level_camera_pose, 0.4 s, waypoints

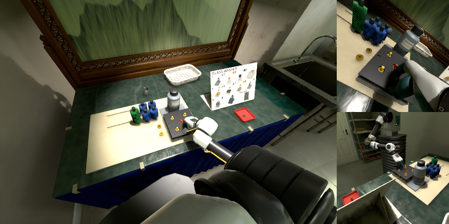R 114 660 418, -10 99 3, -32 -6 95, 10, tips 16 35 123, 23 61 126, 6 59 124, -10 43 56, -22 42 51. Base. Head -32 49. Camera 745, 0 76 65, 100 0 0
R529665354490599503468494595010t500500500i500500500m500500500r500500500l500500500 B500500500 E500500

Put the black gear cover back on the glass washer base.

R529668355490599504468493595001t503525489i497484493m500488495r500499500l501499500 E501500
